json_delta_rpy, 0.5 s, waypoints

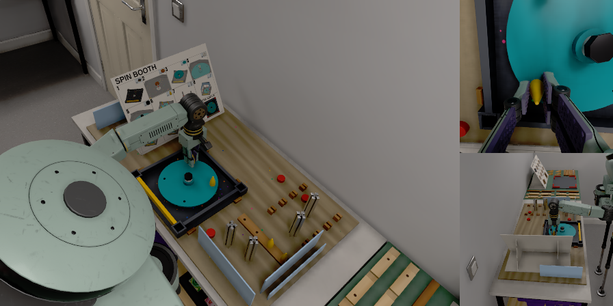R 601 353 63, 0 0 -100, -99 -10 0, 18. Base. Camera 108 -318 1023, 48 47 -74, 77 -63 9

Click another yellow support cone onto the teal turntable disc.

{"arm": {"position": {"x": 1.2, "y": 0.6, "z": -15.0}, "rotation": {"roll": -2.7, "pitch": 2.5, "yaw": -0.1}, "grip": 0.08}, "base": {"forward": 0.0, "left": 0.1, "turn_left": 0.0}}
